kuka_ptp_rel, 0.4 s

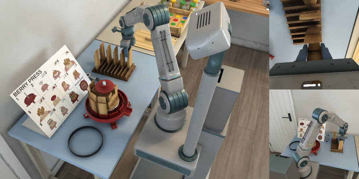R joints 42 28 2 101 -2 51 -41, 450 -328 135, 0 0 -100, 4 -100 0, 39. Torso joints 457. Base. Camera -96 795 1146, 28 -62 -73, -91 -40 0

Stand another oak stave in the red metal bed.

PTP_REL {A1 1.20, A2 -10.10, A3 3.15, A4 5.02, A5 -0.96, A6 4.73, A7 -11.56}
GRIP(29.0)
